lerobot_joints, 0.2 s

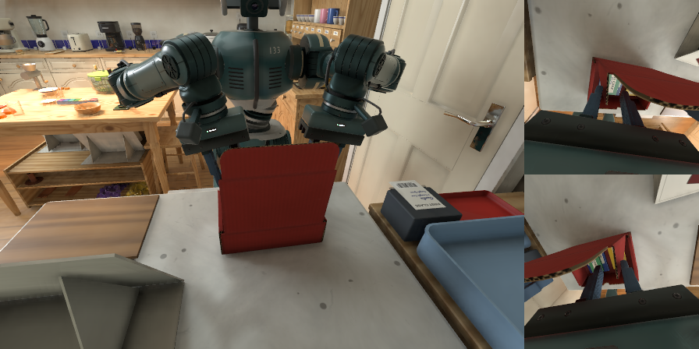R joints 89 18 -68 61 -93 99 43, 584 -95 189, 0 21 -98, -1 -98 -21, 32. L joints 93 18 -77 62 -85 95 47, 576 76 187, 0 -21 -98, 4 -98 21, 32. Torso joints 381. Base. Camera 981 -83 448, -83 10 -54, 12 99 1
{"right_j1.pos": 88.5, "right_j2.pos": 18.4, "right_j3.pos": -68.3, "right_j4.pos": 60.6, "right_j5.pos": -92.6, "right_j6.pos": 99.3, "right_j7.pos": 42.7, "right_grip.pos": 29, "left_j1.pos": 92.6, "left_j2.pos": 18.0, "left_j3.pos": -77.3, "left_j4.pos": 61.7, "left_j5.pos": -85.5, "left_j6.pos": 94.8, "left_j7.pos": 46.9, "left_grip.pos": 29, "t1.pos": 381.3, "forward.pos": 0.0, "left.pos": 0.0, "turn_left.pos": 0.0}

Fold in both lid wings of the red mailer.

{"right_j1.pos": 90.4, "right_j2.pos": 17.8, "right_j3.pos": -71.0, "right_j4.pos": 59.4, "right_j5.pos": -94.7, "right_j6.pos": 102.3, "right_j7.pos": 41.4, "right_grip.pos": 34, "left_j1.pos": 94.4, "left_j2.pos": 17.3, "left_j3.pos": -79.8, "left_j4.pos": 60.5, "left_j5.pos": -87.4, "left_j6.pos": 98.1, "left_j7.pos": 45.8, "left_grip.pos": 34, "t1.pos": 381.3, "forward.pos": 0.0, "left.pos": 0.0, "turn_left.pos": 0.0}
